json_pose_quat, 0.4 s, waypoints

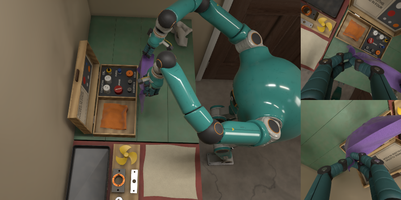R 594 -124 1062, 26 0 -96, 52 85 14, 0, tips 0 -4 141, 12 6 144, -12 4 144. L 598 71 1063, 26 0 -97, 40 -91 11, 0, tips 0 4 142, 12 -5 144, -12 -3 143. Base. Camera 620 637 2126, -3 -44 -90, -100 -1 4
{"right": {"position": [0.594, -0.124, 1.062], "rotation": [0.129, 0.275, 0.952, 0.035], "gripper": 0.000, "thumb": [0.000, -0.004, 0.141], "index": [0.012, 0.006, 0.144], "middle": [-0.012, 0.004, 0.144]}, "left": {"position": [0.598, 0.071, 1.063], "rotation": [0.028, 0.969, 0.209, 0.128], "gripper": 0.000, "thumb": [0.000, 0.004, 0.142], "index": [0.012, -0.005, 0.144], "middle": [-0.012, -0.003, 0.143]}, "base": [0.000, 0.000, 0.000]}

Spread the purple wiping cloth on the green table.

{"right": {"position": [0.602, -0.125, 1.051], "thumb": [0.000, 0.018, 0.126], "index": [0.012, -0.013, 0.134], "middle": [-0.012, -0.014, 0.134]}, "left": {"position": [0.608, 0.073, 1.052], "thumb": [0.000, -0.019, 0.126], "index": [0.012, 0.015, 0.133], "middle": [-0.012, 0.014, 0.134]}}
